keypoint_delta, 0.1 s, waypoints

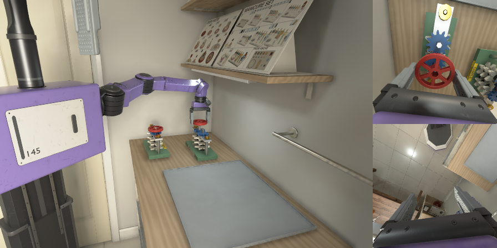R -148 -9 241, 0 100 0, 55 0 84, 94. L 83 388 1262, 0 100 0, -96 0 -27, 88. Base. Camera 572, 0 30 95, 100 -1 0

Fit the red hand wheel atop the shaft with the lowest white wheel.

R500500499 L501507500511500503491500498
